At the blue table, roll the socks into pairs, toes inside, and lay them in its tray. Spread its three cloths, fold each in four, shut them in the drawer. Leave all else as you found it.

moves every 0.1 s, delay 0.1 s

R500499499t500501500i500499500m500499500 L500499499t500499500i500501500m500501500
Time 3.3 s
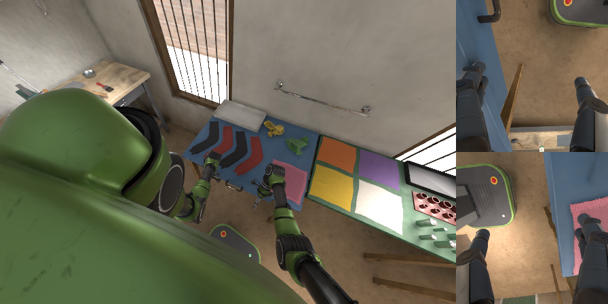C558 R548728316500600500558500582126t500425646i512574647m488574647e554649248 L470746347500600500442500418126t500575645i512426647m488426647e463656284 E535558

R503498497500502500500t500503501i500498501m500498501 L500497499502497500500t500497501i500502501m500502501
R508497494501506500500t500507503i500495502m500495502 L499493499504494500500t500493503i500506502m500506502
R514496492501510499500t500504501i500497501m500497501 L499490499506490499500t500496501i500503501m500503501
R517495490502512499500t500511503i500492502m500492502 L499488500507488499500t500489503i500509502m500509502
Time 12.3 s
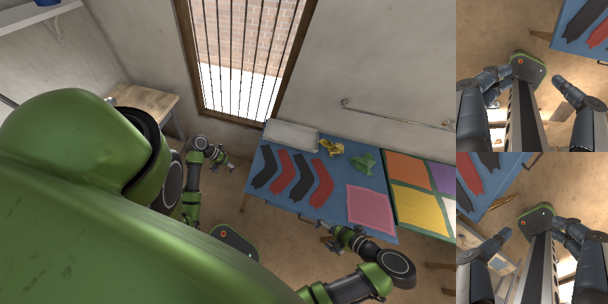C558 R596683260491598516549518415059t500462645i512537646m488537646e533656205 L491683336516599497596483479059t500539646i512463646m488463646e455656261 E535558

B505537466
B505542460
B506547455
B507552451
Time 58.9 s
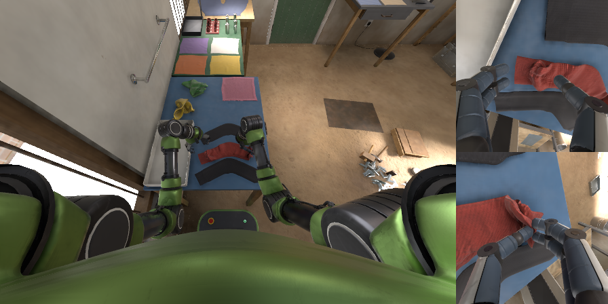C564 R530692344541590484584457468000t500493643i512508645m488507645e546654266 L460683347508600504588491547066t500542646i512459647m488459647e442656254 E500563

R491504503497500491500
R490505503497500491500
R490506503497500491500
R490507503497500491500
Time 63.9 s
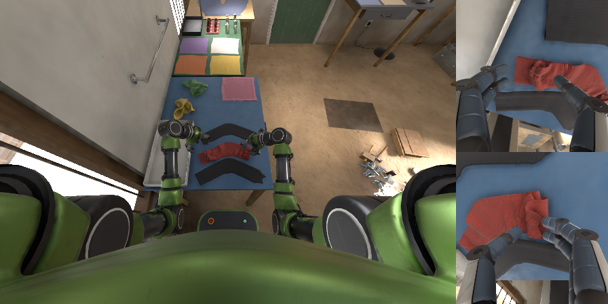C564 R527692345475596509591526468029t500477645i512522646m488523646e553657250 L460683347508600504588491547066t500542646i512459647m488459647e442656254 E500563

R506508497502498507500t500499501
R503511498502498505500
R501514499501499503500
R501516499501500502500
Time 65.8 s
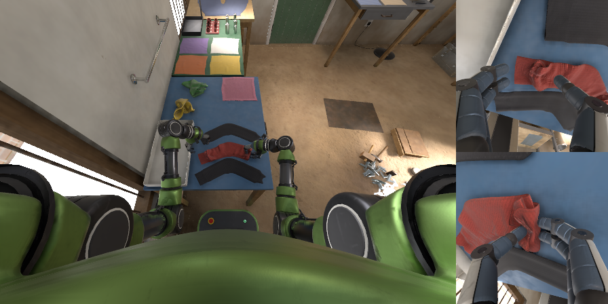C564 R529701345463592512588539471016t500484644i512516646m488517645e554657247 L459683347508600504588491547066t500542646i512459647m488459647e442656254 E500563

R499501500499500498500i500498500m500498500
R499501499t500502499
Rt500503499i500498500
Rm500499500
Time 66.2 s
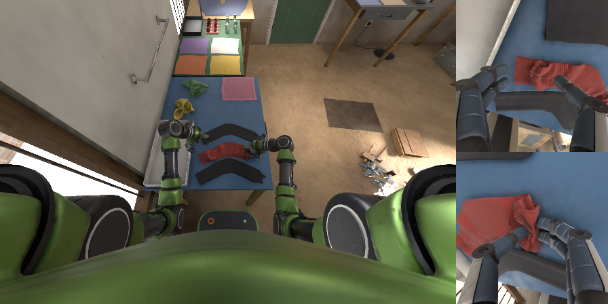C564 R528701345465593511588537471012t500485644i512514645m488515645e553657248 L459683347508600504588491547066t500542646i512459647m488459647e442656254 E500563

hold
Rm500499500
Ri500499500
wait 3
R498496500499500496500t500502500
R496491501498500491500
R494487502496500487500m500499500
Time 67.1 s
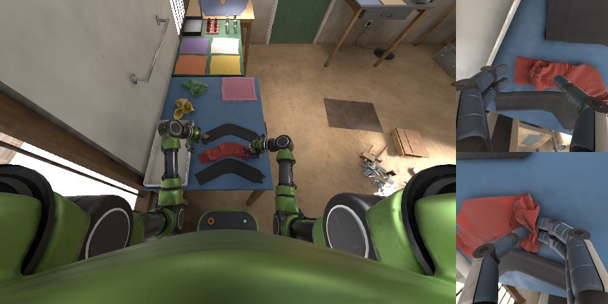C564 R528700345467594511589535471010t500486644i512513646m488514645e553657248 L460683347508600504588491547066t500542646i512459647m488459647e442656254 E500563

R492486502495500484500i500498499
R491488502494500483500t500502499m500498500
R490489502494500482500i500498500
R489490503494500481500t500502500
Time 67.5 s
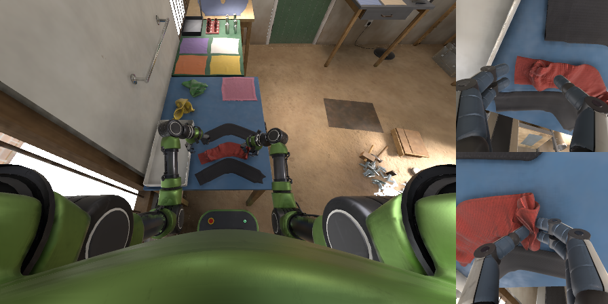C564 R526696346485599505594515469008t500488644i512512645m488513645e553656251 L460683347508600504588491547066t500542646i512459647m488459647e442656254 E500563

R489491503494500481500
R488492503495500482500
R489493503495500483500t500502500i500498500m500498500
R489496502495500484500i500498499
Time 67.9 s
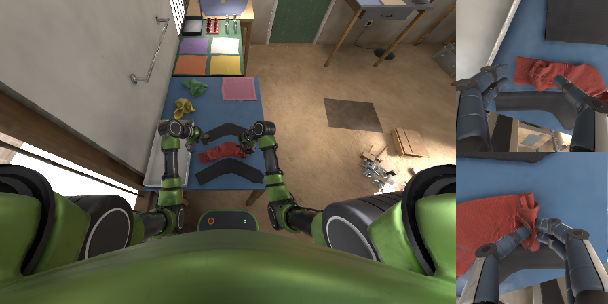C564 R522694347508600498595492469007t500489644i512512646m488513645e550655259 L460683347508600504588491547066t500542646i512459647m488459647e442656254 E500563

R491497502495500486500t500502499i500497499
R494498501t500503499m500498500
hold
R500499500500500499500
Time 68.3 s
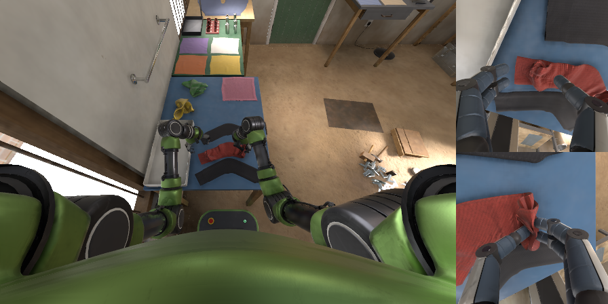C564 R520693347523597492592476470005t500489644i512511646m488512646e547654265 L460683347508600504588491547066t500542646i512459647m488459647e442656254 E500563

R500500499m500498499
Ri500497499
R499500499
R497500500499500496500
R494500501497500492500
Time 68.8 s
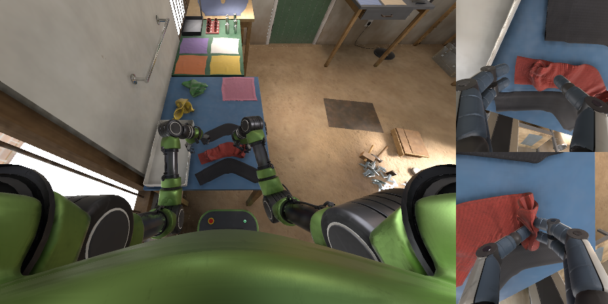C564 R520693348523597492592476470005t500490644i512511646m488511646e546654265 L460683347508600504588491547066t500542646i512459647m488459647e442656254 E500563

R491501503496500487500
R488502504495500485500
R487504504495500483500
R486505504495500482500
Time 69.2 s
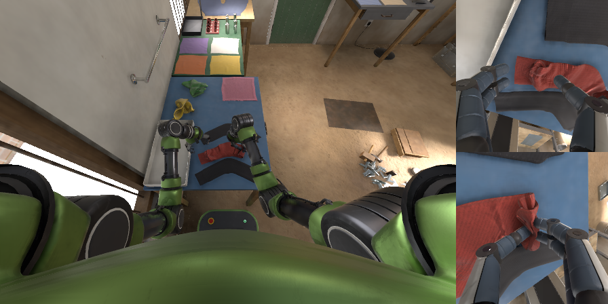C564 R517694349538592488587460472004t500490644i512511646m488511646e543652270 L460683347508600504588491547066t500542646i512459647m488459647e442656254 E500563

R485507503495500482500
R485508503495500483500
R486509503495500485500
R488508503496500487500
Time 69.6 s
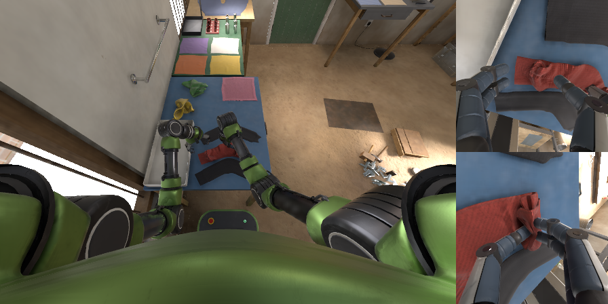C564 R512696350556581482577441475004t500490644i512511646m488511646e535648278 L460683347508600504588491547066t500542646i512459647m488459647e442656254 E500563

R493506502
hold
hold
R500499499500500500500
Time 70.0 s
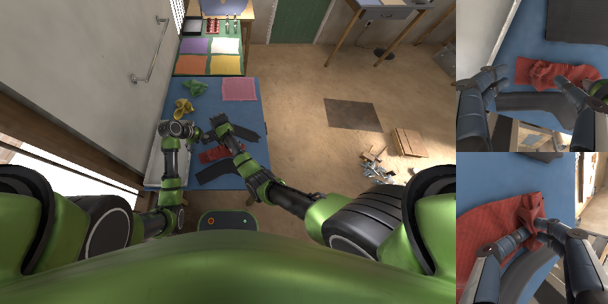C564 R510698351564574479571433477004t500490644i512511646m488511646e530644283 L460683347508600504588491547066t500542646i512459647m488459647e443656254 E500563

hold
hold
R500499499501500503500 L497499499
R501499499502500506500 L494497498
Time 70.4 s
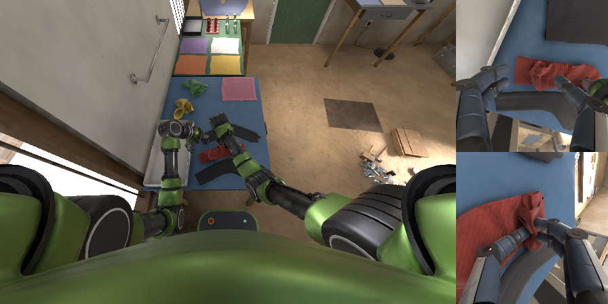C564 R510698351564574479571433477004t500490644i512511646m488511646e530644283 L460683347508600504588491547066t500542646i512459647m488459647e442656254 E500563

R501499499503500509500t500501500i500499500m500499500 L491496498
R501499499503500510500t500497501i500502501m500501501 L490496497
R500498500504500511500t500495501i500503501m500503501 L489496498
R499498500504499512500t500493501i500505501m500505501 L488496498
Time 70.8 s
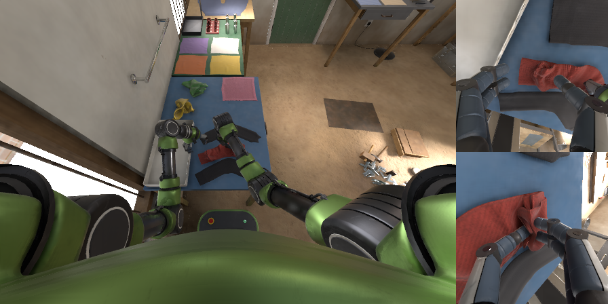C564 R510698351556581482577442475007t500488645i512512646m488512646e532646281 L456682346508600504588491547066t500542646i512459647m488459647e442656254 E500563

R498498500504500512500i500504500 L487496497
R497499500504500513500t500496500i500504500m500504500 L487496497
R496499500504500513500t500495500i500505500m500505500 L486496497
R495499501505500514500 L486495497
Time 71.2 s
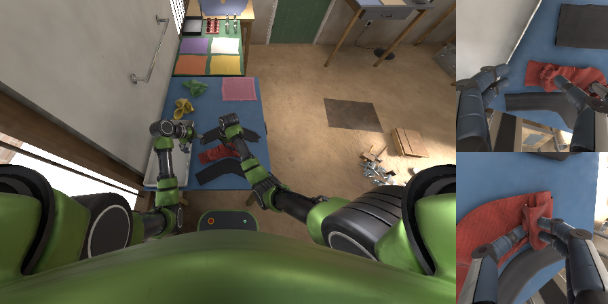C564 R508698351543589486585455472018t500482645i512517647m488517647e536649277 L452680345508600504588491547066t500542646i512459647m488459647e441656254 E500563

R495499501505500514500t500494500i500506500m500506500 L485495497
R496499501505500515500 L485495497
R499498500505500515500 L485495497
R501496499505500515500 L485495497
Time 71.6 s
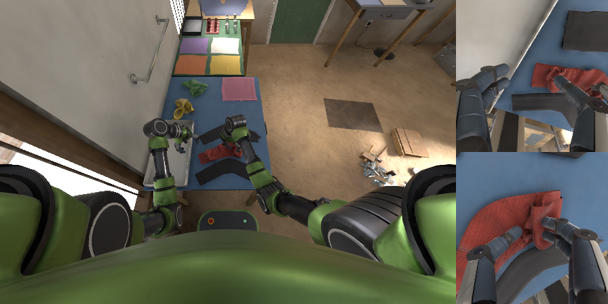C564 R506698352527596492591472470030t500476645i512523647m488523647e540651273 L446679345508600504588491547066t500542646i512459647m488459647e441656254 E500563

R503494498505500515500 L485495497
R504493498505500514500 L485495497
R505491498504500514500 L486495497
R505490498504500514500 L486496497
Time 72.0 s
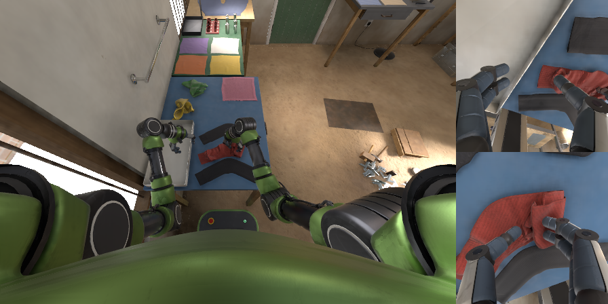C564 R507696352509600497595490469031t500475645i512523647m488524647e544653268 L441677344508600504588491547066t500542646i512459647m488459647e440656255 E500563

R505488498504500513500 L486496497
R506488497504500512500 L487496498
R507487497504500512500 L488496498
R508488496504500511500 L489496498
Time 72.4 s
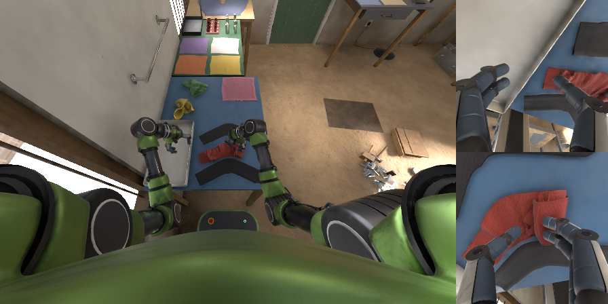C564 R508692352494600502595507469031t500475645i512523647m488524647e548654263 L436676343508600504588491547066t500542646i512459647m488459647e439656256 E500563

R509488497503500510500 L490496498
R508488496503500509500 L491497497
L494498498
hold
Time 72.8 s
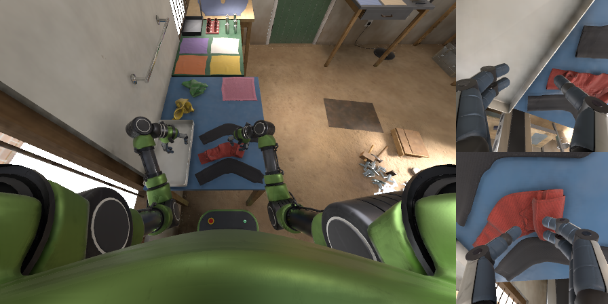C564 R510688351481598506593520470031t500475645i512523647m488524647e550655259 L432675343508600504588491547066t500542646i512459647m488459647e438656257 E500563

R501498499
L500499499
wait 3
R505501498501500502500
R510502497501500504500
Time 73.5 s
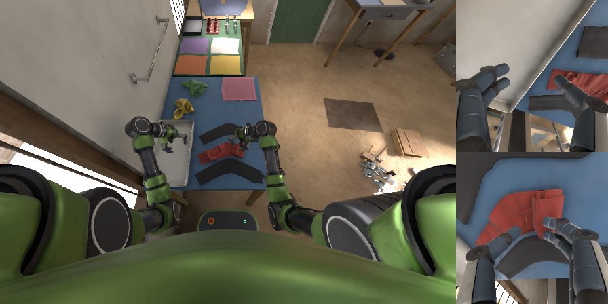C564 R511687351480598507593521470031t500475645i512523647m488524647e551655258 L432675343508600504588491547066t500542646i512459647m488459647e438655257 E500563

R515503496502499506500
R517504495502499506500
R517506495502499507500
R516507496502499507500
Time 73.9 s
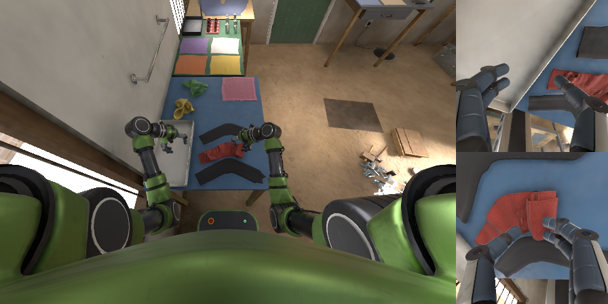C564 R515688350475596508592527471031t500475645i512523647m488524647e552656255 L432675343508600504588491547066t500542646i512459647m488459647e438655257 E500563

R513509496502499508500
R510510497503499508500
R506511498502500506500
R503512498502500504500
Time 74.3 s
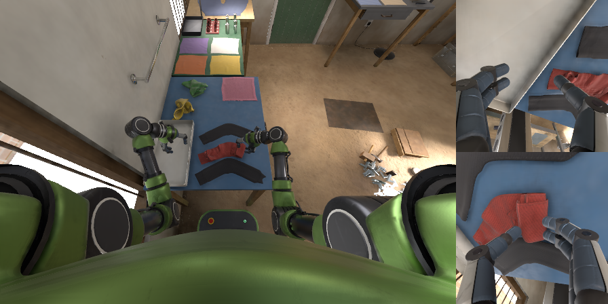C564 R519691349466593510589536473031t500475645i512523647m488524647e553656252 L432675343508600504588491547066t500542646i512459647m488459647e438655257 E500563

R501513499
R501515499
R500514499
R500513499
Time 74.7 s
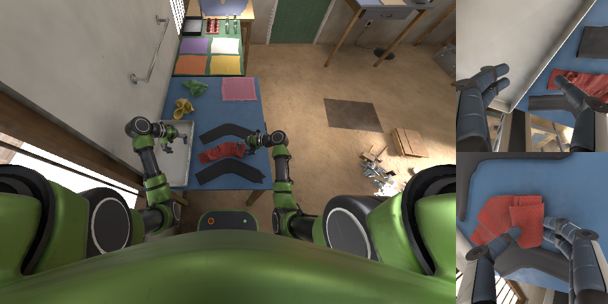C564 R520696348462592512588539473031t500475645i512523647m488524647e553656251 L432675343508600504588491547066t500542646i512459647m488459647e438655257 E500563

R500509499
hold
hold
hold
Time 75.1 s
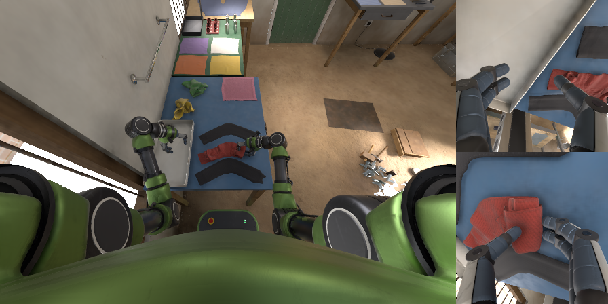C564 R520700348462592512588539473031t500475645i512523647m488523646e553656251 L432675343508600504588491547066t500542646i512459647m488459647e438655257 E500563

R500501500500500501500t500501500i500499500m500499500
R499501500t500505499i500497499m500497499
R499501500500500502500i500496499m500496499
R499501500501500502500t500505499
R499501500501500502500i500497500m500497500
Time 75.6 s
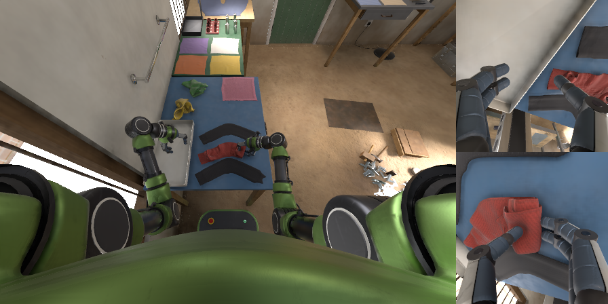C564 R520700349462592512588540473025t500478645i512520646m488521646e553656251 L432675343508600504588491547066t500542646i512459647m488459647e438655257 E500563

R499501499501500502500t500503499
R499501499501500502500i500498500m500498500
R499501499501500502500t500503500i500498500m500498500
Rt500502500
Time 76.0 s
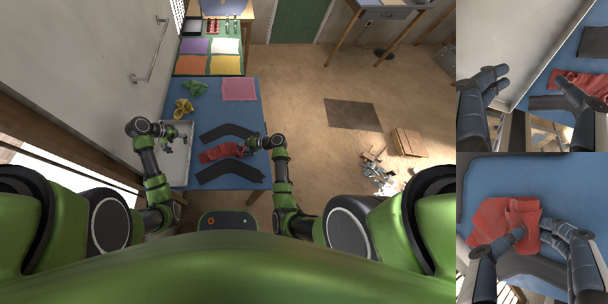C564 R519700349459590513587543474019t500482644i512517645m488518645e553656251 L432675343508600504588491547066t500542646i512459647m488459647e438655257 E500563

R500501500500500501500t500502500i500498500
Rt500502500i500498500m500498500
hold
R500500499t500502500
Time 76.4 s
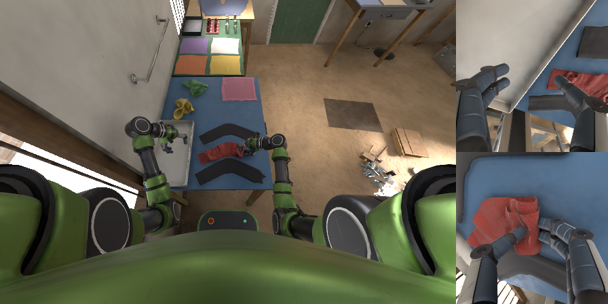C564 R519701349458590513586544474015t500483644i512515645m488515645e553656251 L432675343508600504588491547066t500542646i512459647m488459647e438655257 E500563

Rt500502499i500499500m500499500
Rt500502499
Ri500499500m500499500
hold
Ri500499500
hold
Rt500502500
hold
Ri500499500m500499500
hold
R499498500500500498500i500498500
R498494500498499494500t500502500m500499500
R496491500497499490500
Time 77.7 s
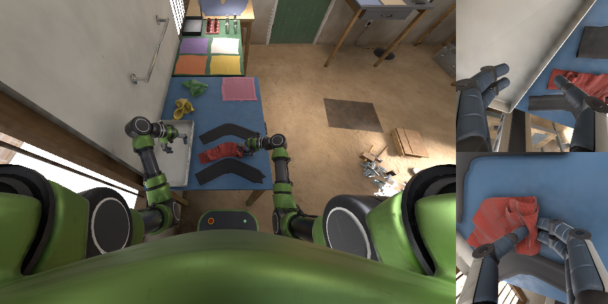C564 R519701349458590513586544474011t500486644i512514645m488513645e553656251 L432675343508600504588491547066t500542646i512459647m488459647e438655257 E500563

R495488500496498487500m500498500
R494488500496498485500t500502500i500498500
R492487501496497484500m500498500
R491488501496497483500i500498500m500498500
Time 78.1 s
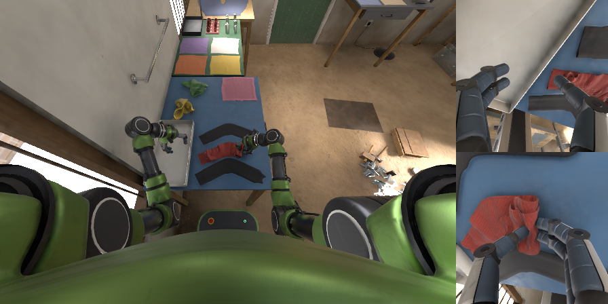C564 R518697349471595508592530474008t500487644i512512646m488512645e553656254 L432675343508600504588491547066t500542646i512459647m488459647e438655257 E500563

R489489501496496482500t500502499i500497499
R488489501496495481500m500498499
R486490501496494481500t500502499
R485491502496494480500m500498500
